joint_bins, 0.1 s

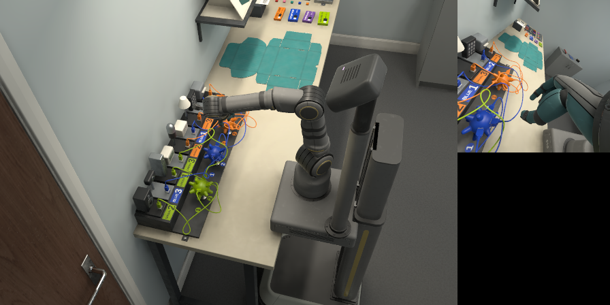R joints -48 0 -42 106 -36 86 126, 402 -76 271, 15 -4 -99, -36 -93 -1, 16, tips 13 20 104, 13 59 105, 5 36 63. Torso joints 574. Base. Camera -10 1020 1491, 23 -60 -77, -96 -28 -7

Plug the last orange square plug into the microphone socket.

128 122 131 132 125 131 131 49 128 128 128 128 128 128 128 128 128 128 128 128 128
